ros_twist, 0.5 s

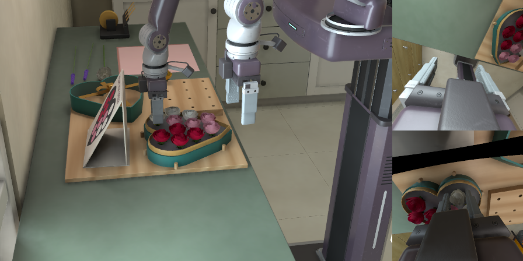R 471 -54 77, -1 0 -100, 0 -100 0, 38. L 317 251 240, -1 0 -100, 10 -100 0, 94. Base. Camera 586 1282 769, -14 -86 -48, -99 16 1

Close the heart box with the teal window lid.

right_twist: {linear: {x: 0.000, y: -0.004, z: 0.051}, angular: {x: 0.00, y: 0.00, z: 0.03}}
right_gripper: {position: 0.043}
left_twist: {linear: {x: 0.001, y: 0.000, z: 0.000}, angular: {x: 0.00, y: 0.00, z: 0.00}}
left_gripper: {position: 0.094}
cmd_vel: {linear: {x: 0.000, y: 0.000}, angular: {z: 0.000}}
